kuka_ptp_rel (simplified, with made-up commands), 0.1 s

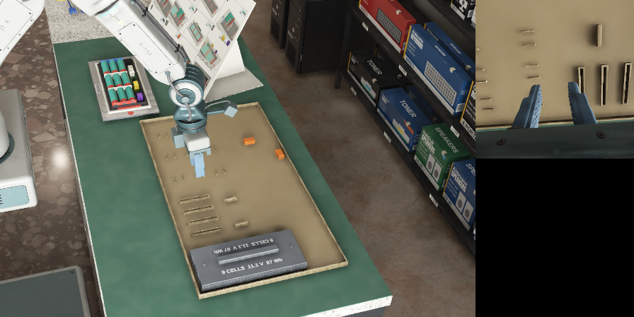R joints 25 32 6 111 -2 31 -18, 526 -165 68, 10 0 -100, 0 -100 0, 32. Torso joints 549. Base. Camera 219 -1300 1105, 25 71 -65, 95 -30 4

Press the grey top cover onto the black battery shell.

PTP_REL {A1 1.57, A2 1.71, A3 -0.50, A4 -3.49, A5 -0.46, A6 2.41, A7 -1.77}
